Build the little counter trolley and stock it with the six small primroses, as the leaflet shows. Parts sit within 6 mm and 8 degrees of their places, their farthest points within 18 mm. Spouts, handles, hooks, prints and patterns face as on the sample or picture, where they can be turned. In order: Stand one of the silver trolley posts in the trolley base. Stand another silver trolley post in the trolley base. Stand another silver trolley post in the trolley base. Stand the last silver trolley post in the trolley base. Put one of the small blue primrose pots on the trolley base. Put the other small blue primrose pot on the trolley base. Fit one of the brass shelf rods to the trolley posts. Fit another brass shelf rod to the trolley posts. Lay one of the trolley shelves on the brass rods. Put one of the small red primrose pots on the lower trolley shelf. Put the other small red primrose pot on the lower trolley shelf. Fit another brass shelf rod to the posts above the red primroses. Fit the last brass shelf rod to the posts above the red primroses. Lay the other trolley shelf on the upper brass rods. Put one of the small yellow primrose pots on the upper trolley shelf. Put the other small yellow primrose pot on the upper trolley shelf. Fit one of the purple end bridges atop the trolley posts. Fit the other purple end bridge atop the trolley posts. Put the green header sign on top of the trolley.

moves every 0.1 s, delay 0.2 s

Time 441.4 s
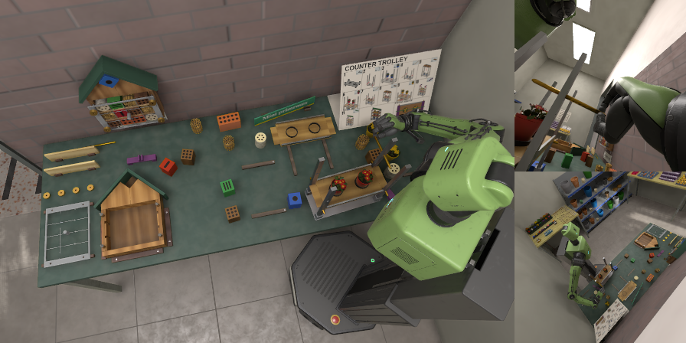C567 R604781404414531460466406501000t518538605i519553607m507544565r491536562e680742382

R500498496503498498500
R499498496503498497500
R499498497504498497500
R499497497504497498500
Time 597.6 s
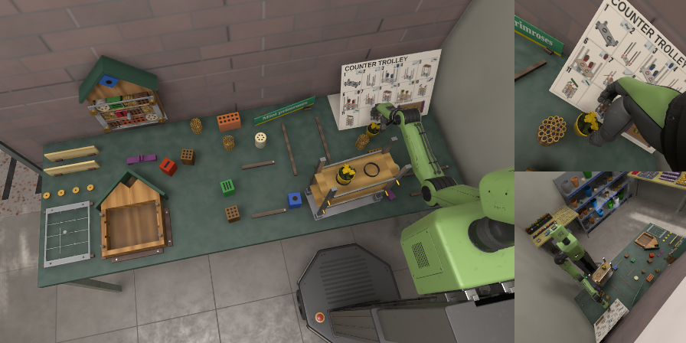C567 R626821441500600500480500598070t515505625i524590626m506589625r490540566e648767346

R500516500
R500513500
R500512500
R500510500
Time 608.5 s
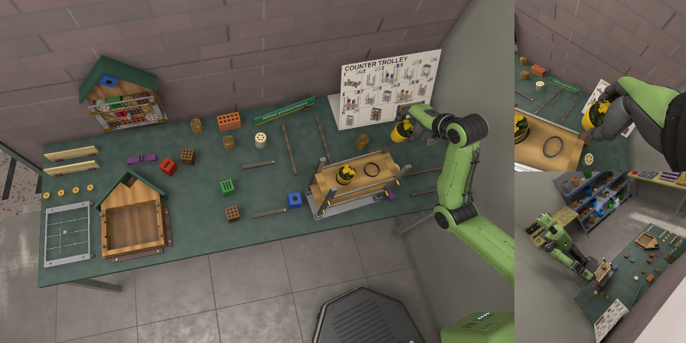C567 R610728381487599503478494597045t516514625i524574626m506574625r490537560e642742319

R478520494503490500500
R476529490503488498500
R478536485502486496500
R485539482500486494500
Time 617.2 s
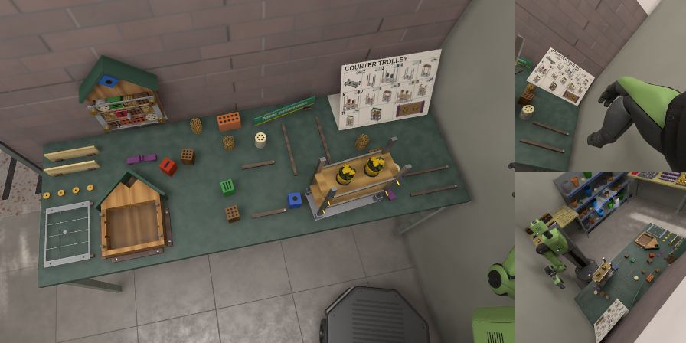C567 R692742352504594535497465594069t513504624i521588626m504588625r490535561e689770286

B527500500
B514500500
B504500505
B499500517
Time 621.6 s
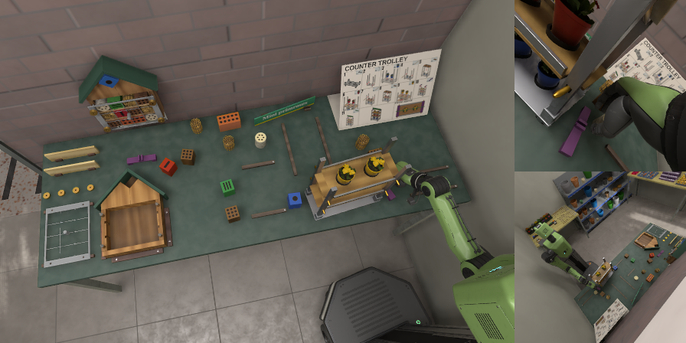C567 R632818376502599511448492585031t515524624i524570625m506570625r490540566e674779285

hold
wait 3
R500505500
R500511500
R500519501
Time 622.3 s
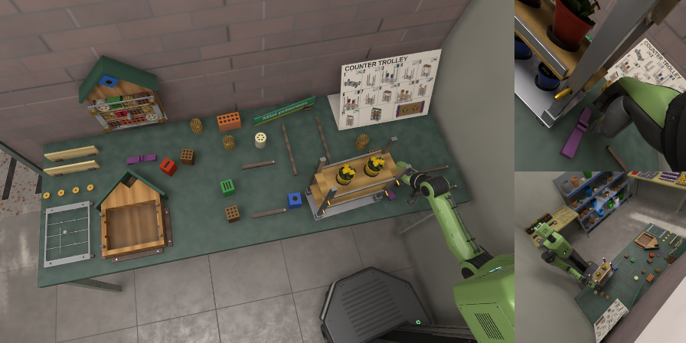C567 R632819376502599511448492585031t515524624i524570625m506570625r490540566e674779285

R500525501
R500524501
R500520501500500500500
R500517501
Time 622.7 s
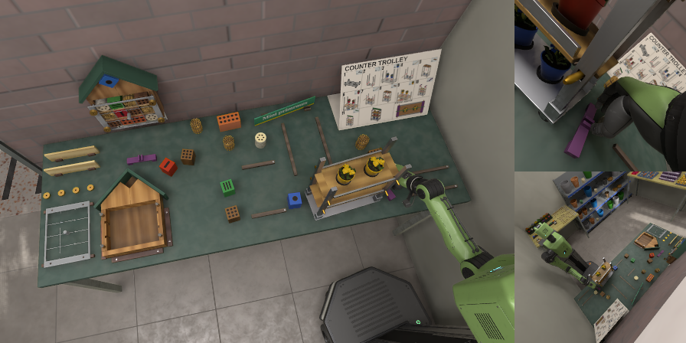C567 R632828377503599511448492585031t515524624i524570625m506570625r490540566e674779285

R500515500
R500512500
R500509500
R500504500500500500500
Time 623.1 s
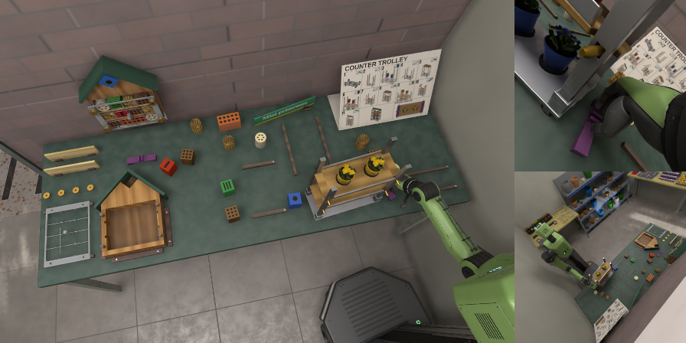C567 R632835377503599511449492585031t515524624i524570625m506570625r490540566e674779286

hold
hold
Rt500503500i500497500m500496500
Ri500496500
Ri500496500m500496500
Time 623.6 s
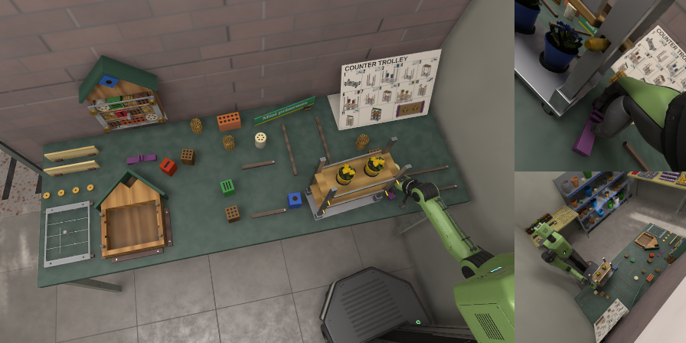C567 R632835377503599511449492585030t515524624i524570625m506570625r490540566e674779286

Rt500503500i500496500m500496500
R500503500i500496500m500496500
Rt501502501i500501500m500500501
Rt501502501i500501500m500501500
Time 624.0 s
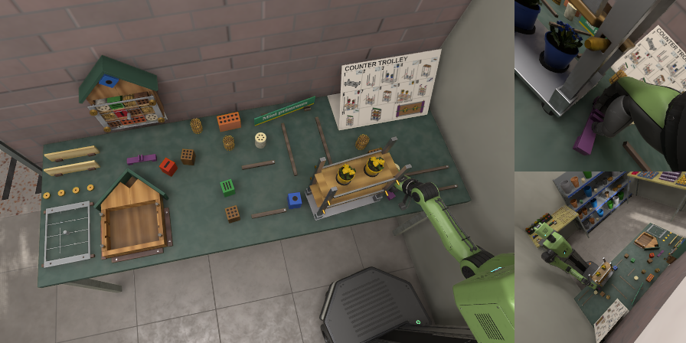C567 R632835377503599511449492585022t514528624i524565625m506565625r490540566e674779286

Rt501502501
Rt500503500
Rt500504500
Rt501500500m500499500
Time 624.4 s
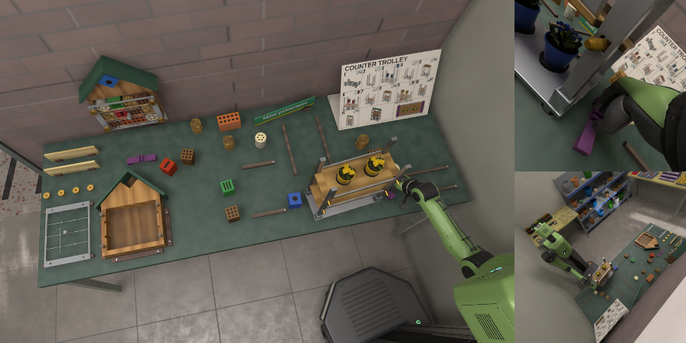C567 R632835377503599511449492585019t515532624i524566625m506566625r490540566e674779286

Rt502513496i499492498m500492497r500500499
Rt504527488i498484495m499485493r500500497
Rt506536481i497480492m499480490
Rt505535482m499481491r500500497
Rr500500497
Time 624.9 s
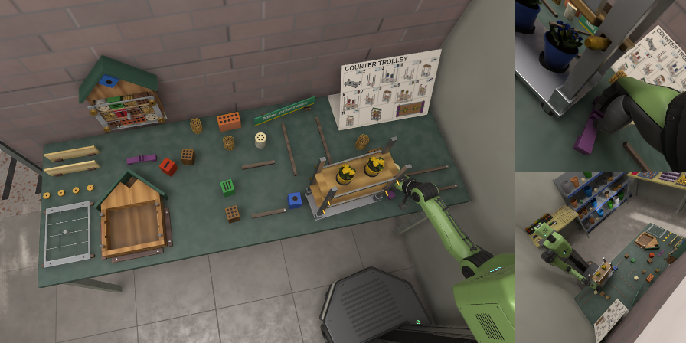C567 R632836377503599511449492585014t515535623i524564625m506564625r490540564e674779286

Ri497481493
Rr500500497
hold
Rr500496500
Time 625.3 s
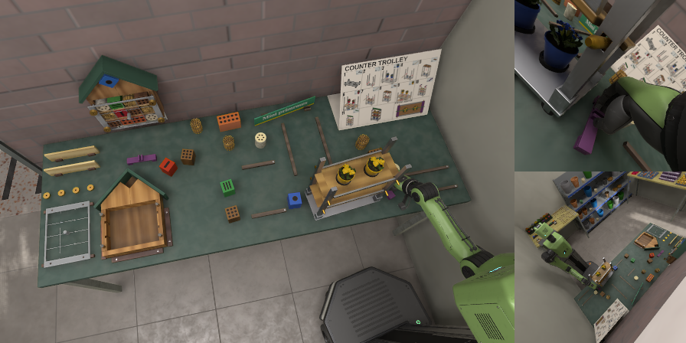C567 R632836377503599511449492585014t515536623i523564625m507564625r490540560e674779286

hold
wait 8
R500498499
R500494499
R500488500
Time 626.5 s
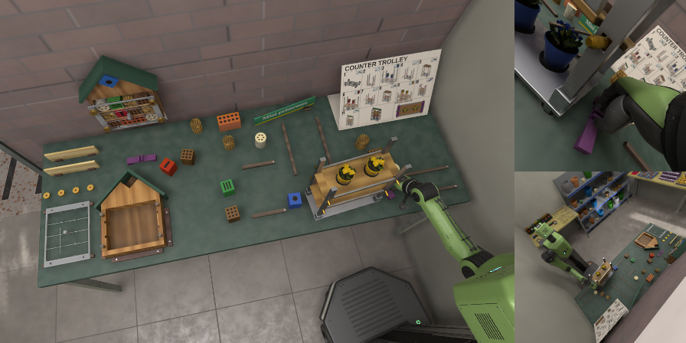C567 R632835377503599511449492585014t515535623i523564625m507564625r490536560e674779286

R500483500
R500478500
R500476500
R499476499
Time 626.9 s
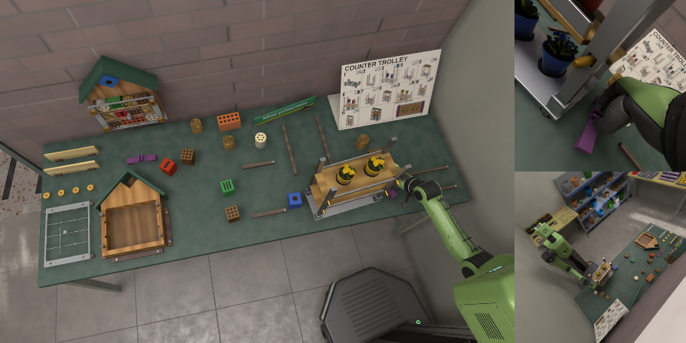C567 R632829377503599511449492585014t515535623i523564625m507564625r490536560e674779285

R499479499
R500484500500500500500
R500490500
R500496500
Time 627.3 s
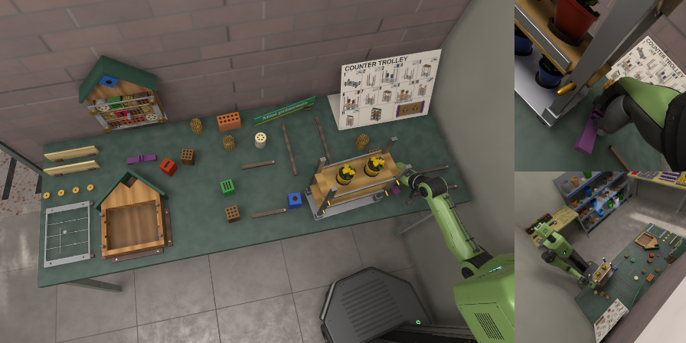C567 R632820377502599511448492585014t515535623i523564625m507564625r490536560e674779285

hold
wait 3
R502497503
R506493508501500499500
R511487515501501497500
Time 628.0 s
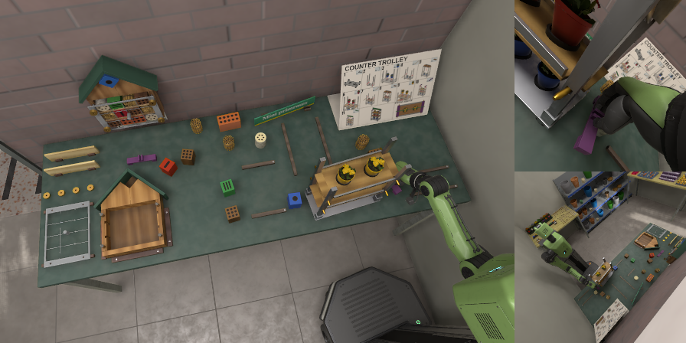C567 R632819377503599511448492585014t515535623i523564625m507564625r490536560e674779286

R515482521502501496500
R519475527503502496500
R521470530504503495500
R521465530503503495500
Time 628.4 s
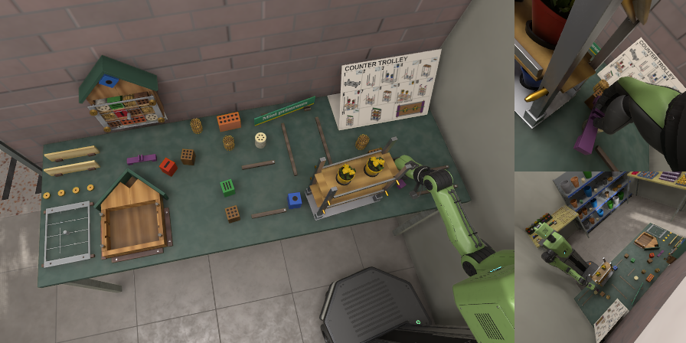C567 R637813384507599513449492586014t515535623i523564625m507564625r490536560e677778294

R520463529503503495500
R518461528503504496500
R516459526503505497500
R515456524503505498500
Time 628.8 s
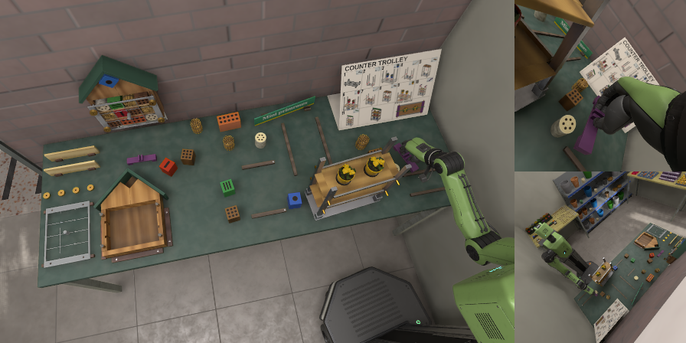C567 R645800395514598517452492587014t515535623i523564625m507564625r490536560e680776304

R513454522503505498500
R509453518502505499500
R506452516502505500500
R502450513501505502500
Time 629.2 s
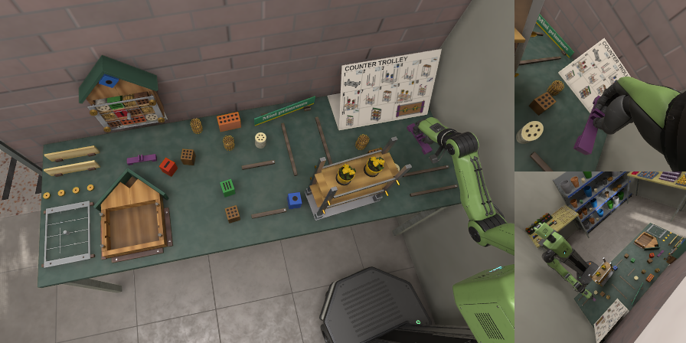C567 R652779406518596519459490591014t515535623i523564625m507564625r490536560e682768320

R497450509500505503500
R492450504500504504500
R486451501499503505500
R481454497498501506500
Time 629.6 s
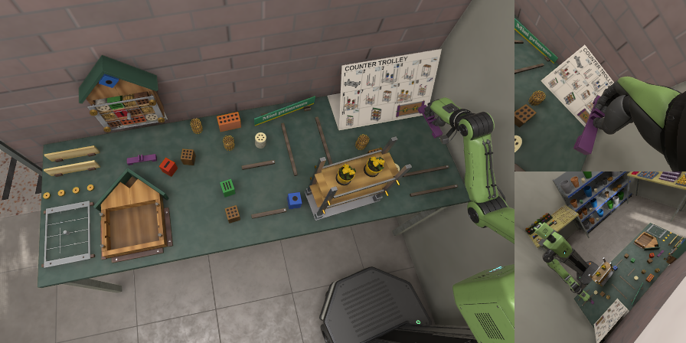C567 R652757411516597519466487593014t515535623i523564625m507564625r490536560e678760332

R478459494498500506500
R479468493498499506500
R482476493498499505500
R487485494499499503500
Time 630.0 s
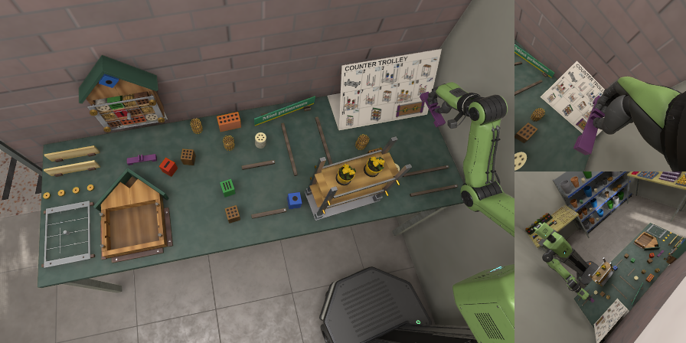C567 R645741410509598517468487594014t515535623i523564625m507564625r490536560e671752339

R492491496499499502500
R496496499
hold
hold
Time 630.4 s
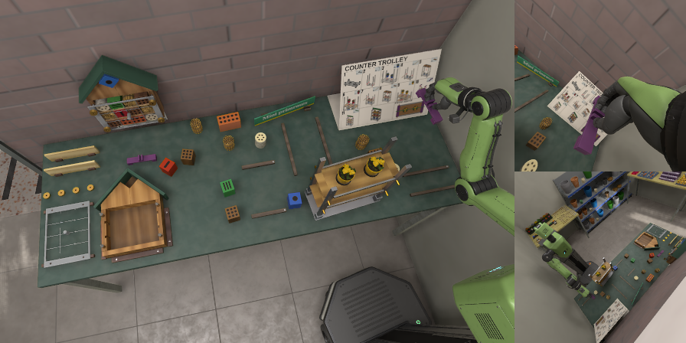C567 R639733408504599515467487594014t515535623i523564625m507564625r490536560e665748342

hold
R500500499 B497500498
B487500491
B473500482
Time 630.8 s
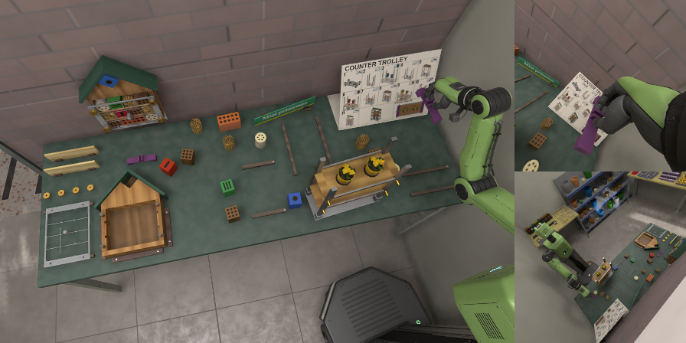C567 R639733408503599515467487594014t515535623i523564625m507564625r490536560e665747342

B460501473
R504496494 B450502465
B442502460
B439502459
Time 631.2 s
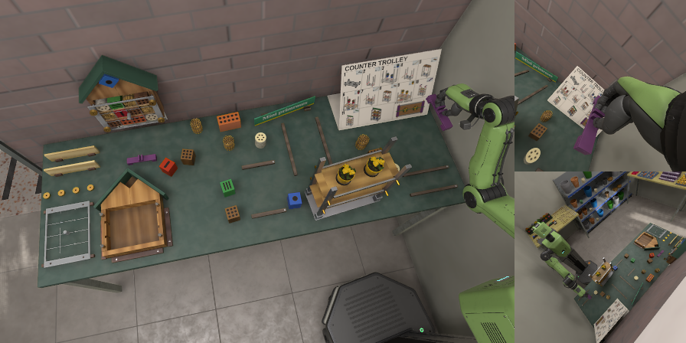C567 R653733397504599514473487596014t515535623i523564625m507564625r490536560e678748326

B439502459
B443502460
B450502466
B460501472
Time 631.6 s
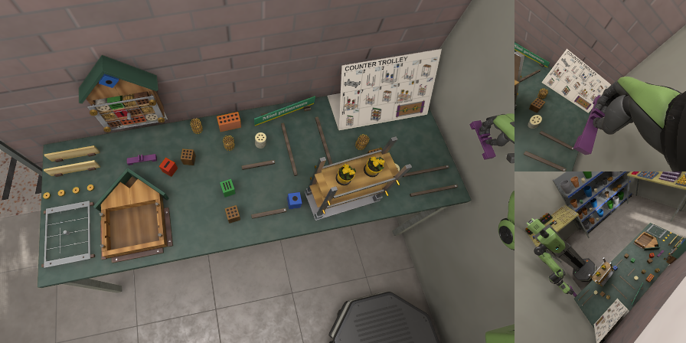C567 R681733370506599514485487598014t515535623i523564625m507564625r490536560e696748297

R499501503500500500500 B472501482
R497502504 B486500491
R498502504 B497500503
B502500516
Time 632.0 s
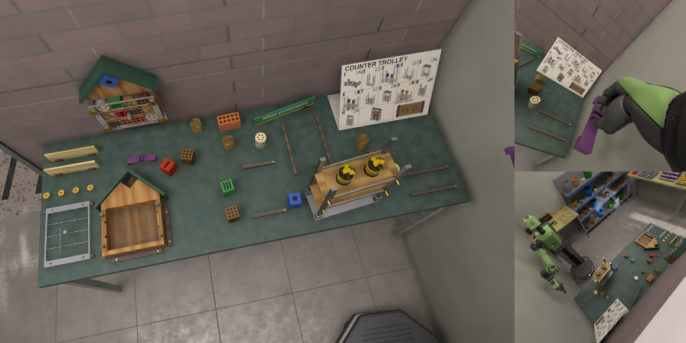C567 R695732353507599514492486599014t515535623i523564625m507564625r490536560e703748283

B503500529
R499500500 B503500542
B504500554
R498499499 B504501563
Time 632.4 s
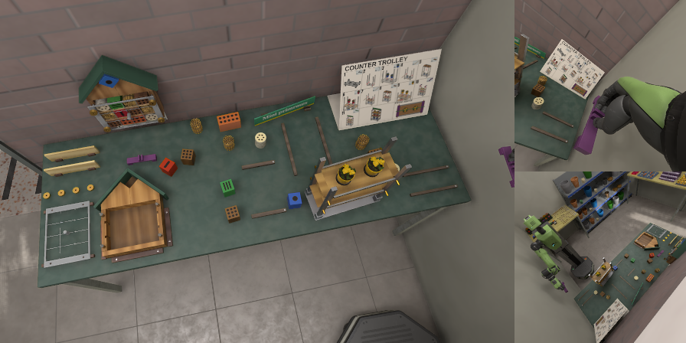C567 R685733355506599514487487598014t515535623i523564625m507564625r490536560e696748286

R498500501 B505501570
B505501574
B506501575
R499499499 B505501573
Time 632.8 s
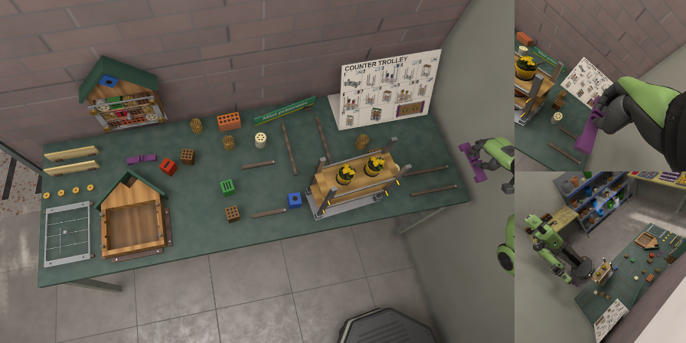C567 R653733358503599515468487594014t515535623i523564625m507564625r490536560e676748293

B505501569
B504501563
B504500554
R501500500 B503500542
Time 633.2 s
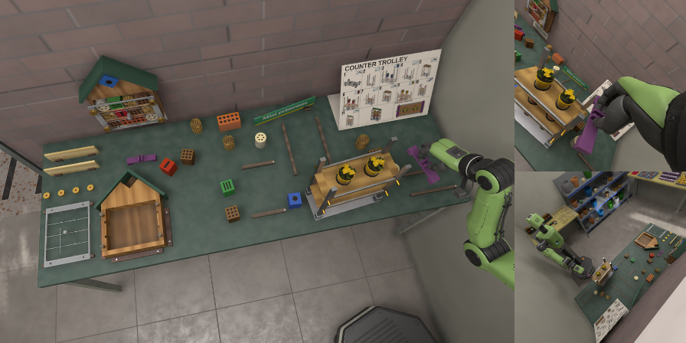C567 R617733354500599515449487585014t515535623i523564625m507564625r490536560e654748295

B502500530
B501500516
R502499499
hold
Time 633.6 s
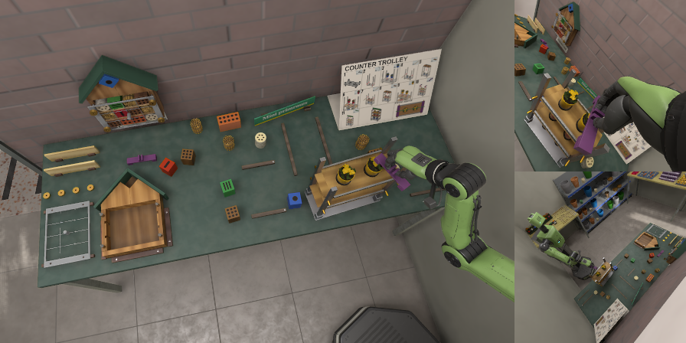C567 R598733349498599515439487578014t515535623i523564625m507564625r490536560e644748295

R501500500
hold
hold
hold
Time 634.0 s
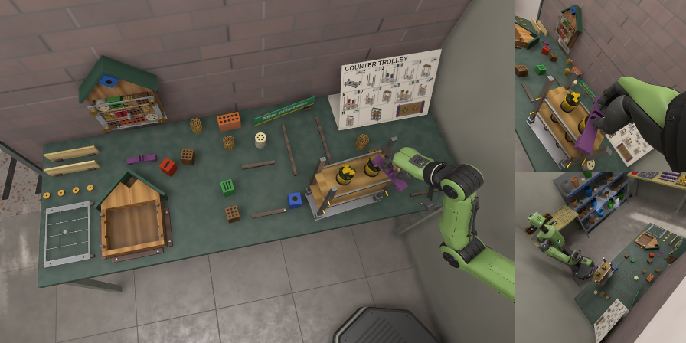C567 R599733349498599515439487578014t515535623i523564625m507564625r490536560e645748295

R501498503500501500500
R502496508500502501500
R504494517499505500500
R508495526497508500500
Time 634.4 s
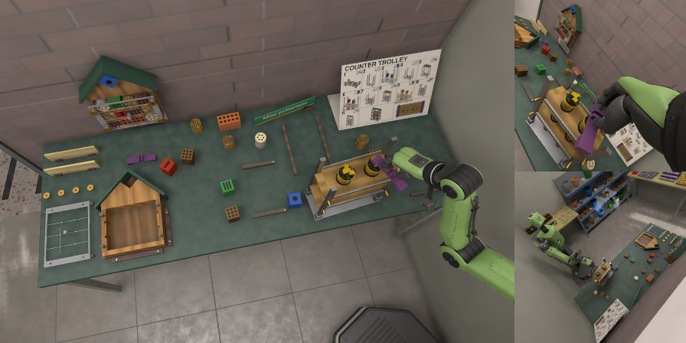C567 R599732350498599515440487579014t515535623i523564625m507564625r490536560e645747296

R513499533495512498500
R519505535493513497500
R522508532492513497500
R523509528493512497500
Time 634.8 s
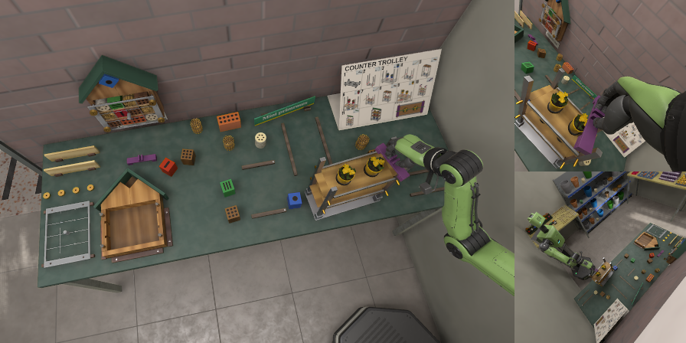C567 R602731359501599511449491586014t515535623i523564625m507564625r490536560e647742301

R521508521494510497500
R517507515495508497500
R512505510497505498500
R508502506498503499500
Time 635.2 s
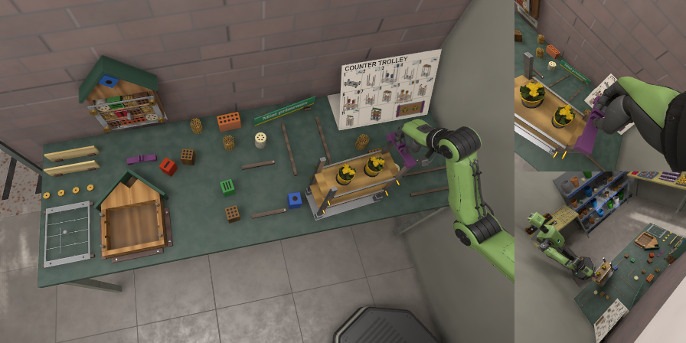C567 R613735372507600498466504594014t515535623i523564625m507564625r490536560e652735309

R504501502
R502500500500501500500
hold
R500500500
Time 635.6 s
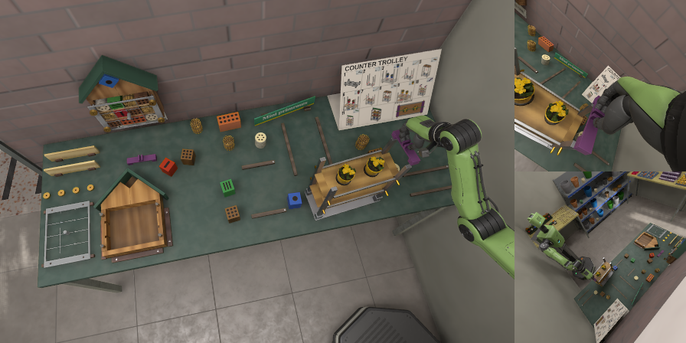C567 R616736374508600495470507595014t515535623i523564625m507564625r490536560e653734309

hold
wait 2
R500502499
R499504499
R499506500
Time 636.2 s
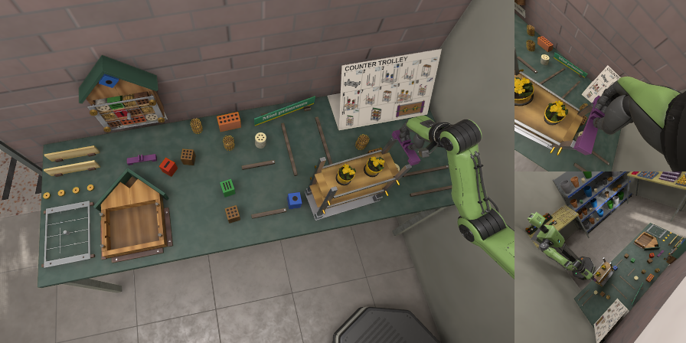C567 R616737374508600495471507595014t515535623i523564625m507564625r490536560e654734309

R499507500
R500507500
R500506500
R500505500
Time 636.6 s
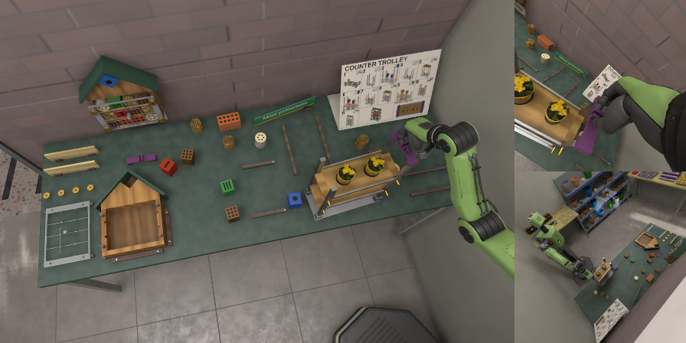C567 R615739374508600495471507595014t515535623i523564625m507564625r490536560e654736309

R500505499501499500500
R500504499
R500503499
R500503500501500500500
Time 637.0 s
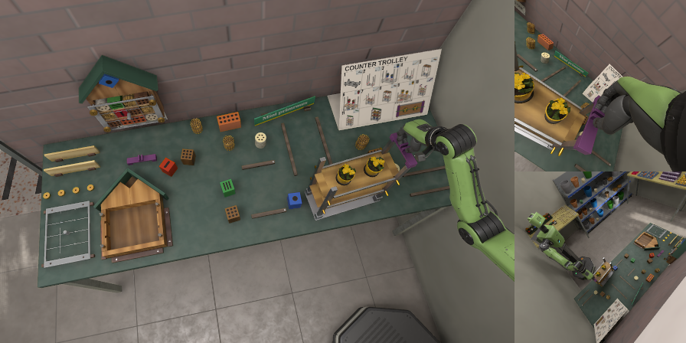C567 R615742373508600496470506595014t515535623i523564625m507564625r490536560e655738308

R499502500501500501500
R499502500
R500502500501500500500
hold
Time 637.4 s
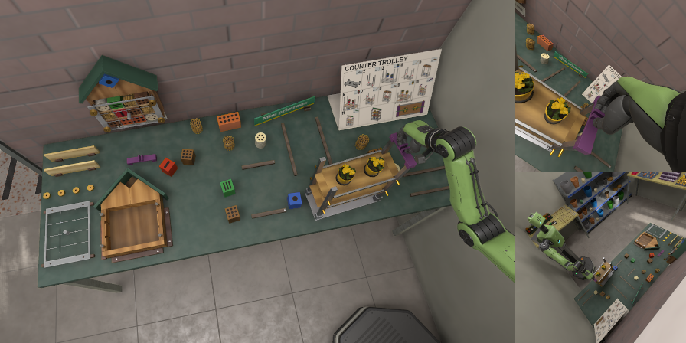C567 R615742373507600498470504595014t515535623i523564625m507564624r490536560e655739307

hold
R499500500500500500500
hold
hold
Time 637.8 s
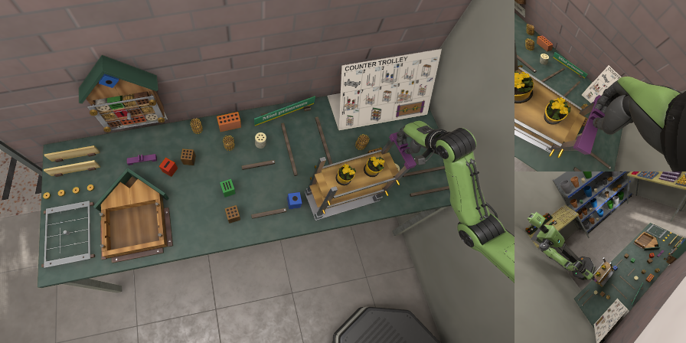C567 R615743373507600499470503595014t515535623i523564625m507564624r490536560e656740307

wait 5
R499501500499500500500
hold
R499500500498500499500
R499500501
R499500501498500499500
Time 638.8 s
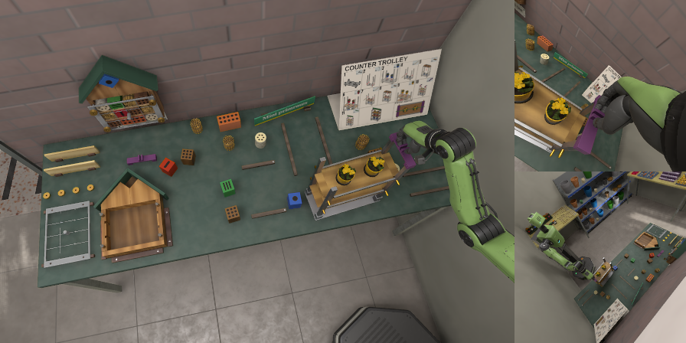C567 R615743373507600498470504595014t515535623i523564625m507564624r490536560e655739307

R499501500498500499500
R499501500498500499500
hold
R500501500500500500500
